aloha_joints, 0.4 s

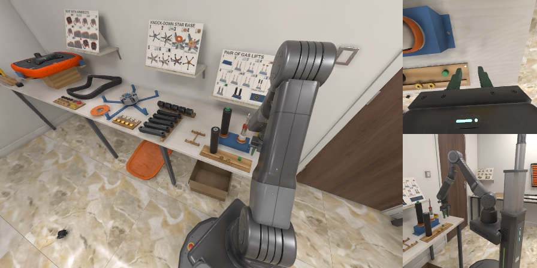R joints -35 45 100 0 34 13, 453 201 71, 0 0 -100, 38 -92 0, 38. Torso joints 451. Base. Camera -114 60 744, 47 51 -72, 73 -68 0
[-0.619, 0.791, 1.746, 0.002, 0.598, 0.228, 0.35, 0.451, 0.000, 0.000, 0.000]

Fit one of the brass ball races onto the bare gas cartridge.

[-0.859, 0.764, 1.835, 0.006, 0.539, 0.464, 0.35, 0.451, 0.000, 0.000, 0.000]
